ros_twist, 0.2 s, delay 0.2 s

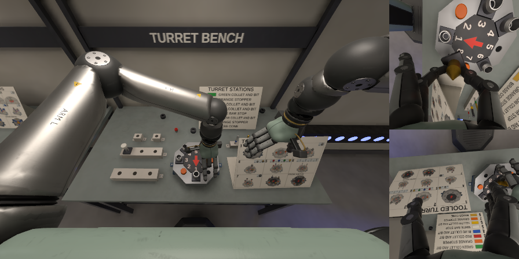R 372 -265 354, 0 0 -100, 0 100 0, 126, tips 0 -75 145, 23 74 147, 0 74 147, -23 74 147. L 414 -57 191, -1 0 -100, 99 15 -1, 20, tips 0 19 144, 23 -87 142, 0 -19 146, -23 -78 145. Base. Head 0 50. Camera 132 -3 751, 64 0 -77, 0 -100 0

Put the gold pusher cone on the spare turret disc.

right_twist: {linear: {x: 0.002, y: 0.001, z: 0.000}, angular: {x: 0.00, y: 0.00, z: 0.00}}
right_gripper: {position: 0.126}
right_thumb: {thumb_x: 0.000, thumb_y: 0.000, thumb_z: 0.000}
right_index: {index_x: 0.000, index_y: 0.000, index_z: 0.000}
right_middle: {middle_x: 0.000, middle_y: 0.000, middle_z: 0.000}
right_ring: {ring_x: 0.000, ring_y: 0.000, ring_z: 0.000}
left_twist: {linear: {x: -0.004, y: -0.007, z: -0.039}, angular: {x: -0.02, y: -0.03, z: 0.05}}
left_gripper: {position: 0.005}
left_thumb: {thumb_x: 0.000, thumb_y: 0.000, thumb_z: 0.000}
left_index: {index_x: 0.000, index_y: 0.000, index_z: 0.000}
left_middle: {middle_x: 0.000, middle_y: 0.000, middle_z: 0.000}
left_ring: {ring_x: 0.000, ring_y: 0.000, ring_z: 0.000}
cmd_vel: {linear: {x: 0.000, y: 0.000}, angular: {z: 0.00}}
head: {pan: 0.00, tilt: 0.00}
